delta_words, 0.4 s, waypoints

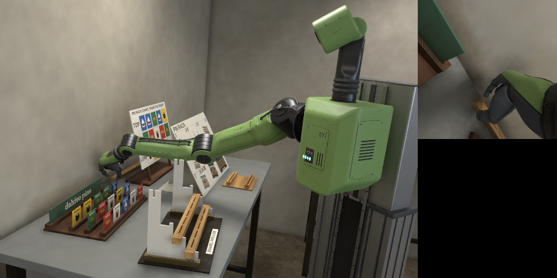R -364 518 1428, 6 84 54, -97 -8 24, 18, tips 20 20 125, 21 72 126, 6 34 76, -9 33 68. Base. Camera 552, 2 23 97, 100 -7 0

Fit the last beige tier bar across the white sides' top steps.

R right 3 down 16 away 12 tipaway 0 close 1t500500500m500500501r500500500 B500500500
